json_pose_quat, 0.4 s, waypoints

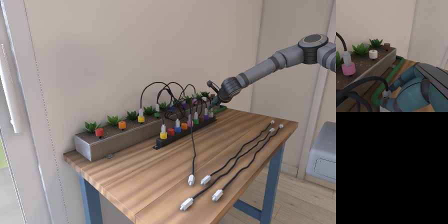R 617 -65 81, 66 3 -75, 9 -100 3, 2, tips 12 30 104, 13 52 105, 6 38 53. Base. Camera 128 773 354, 65 -70 -30, -73 -68 -1
{"arm": {"position": [0.617, -0.065, 0.081], "rotation": [0.001, -0.935, -0.045, -0.351], "gripper": 0.002, "thumb": [0.012, 0.030, 0.104], "index": [0.013, 0.052, 0.105], "middle": [0.006, 0.038, 0.053]}, "base": [0.000, 0.000, 0.000]}

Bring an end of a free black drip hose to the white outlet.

{"arm": {"position": [0.616, -0.065, 0.076], "gripper": 0.000, "thumb": [0.015, 0.045, 0.098], "index": [0.016, 0.037, 0.100]}}
